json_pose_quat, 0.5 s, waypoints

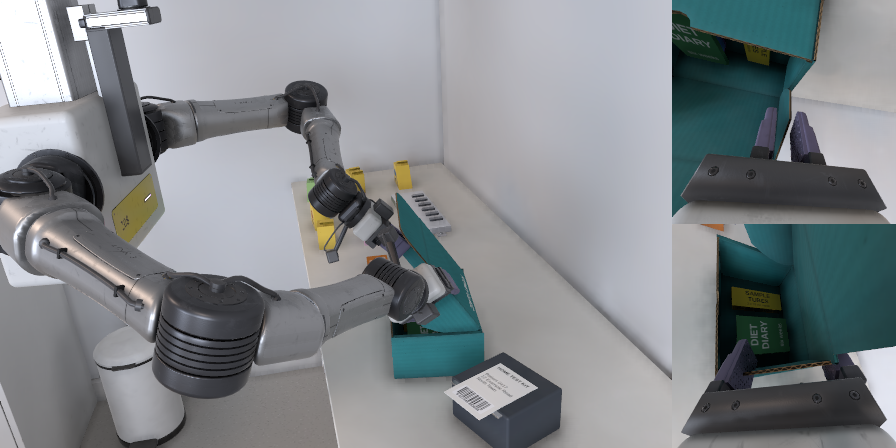R 588 -100 146, 40 74 -54, 82 -3 57, 75. L 556 102 153, 71 -2 -71, -1 100 -3, 20. Base. Camera 494 -984 657, -5 92 -38, 100 1 -10
{"right": {"position": [0.588, -0.100, 0.146], "rotation": [0.082, -0.540, -0.691, -0.473], "gripper": 0.075}, "left": {"position": [0.556, 0.102, 0.153], "rotation": [0.382, -0.010, 0.924, -0.013], "gripper": 0.020}, "base": [0.000, 0.000, 0.000]}

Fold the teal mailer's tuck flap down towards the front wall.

{"right": {"position": [0.588, -0.100, 0.145], "rotation": [0.081, -0.540, -0.692, -0.472], "gripper": 0.065}, "left": {"position": [0.529, 0.111, 0.194], "rotation": [0.341, 0.119, 0.933, -0.004], "gripper": 0.035}}
